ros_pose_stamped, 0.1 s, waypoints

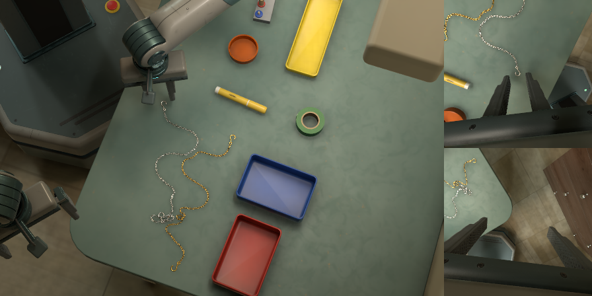R 688 -223 216, 0 0 -100, 0 -100 0, 128. L 500 119 41, 0 1 -100, -40 -92 0, 33. Camera 1112 -48 1537, -28 14 -95, 52 86 -3
right_pose: {position: {x: 0.6875, y: -0.2232, z: 0.2161}, orientation: {x: 1.000, y: 0.000, z: -0.001, w: 0.000}}
right_gripper: {position: 0.1280}
left_pose: {position: {x: 0.4999, y: 0.1194, z: 0.0408}, orientation: {x: -0.979, y: 0.203, z: 0.001, w: 0.003}}
left_gripper: {position: 0.0330}

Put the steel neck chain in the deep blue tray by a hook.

right_pose: {position: {x: 0.6875, y: -0.2225, z: 0.2162}, orientation: {x: 1.000, y: 0.000, z: -0.001, w: 0.000}}
left_pose: {position: {x: 0.4999, y: 0.1195, z: 0.0339}, orientation: {x: -0.980, y: 0.199, z: -0.001, w: -0.001}}
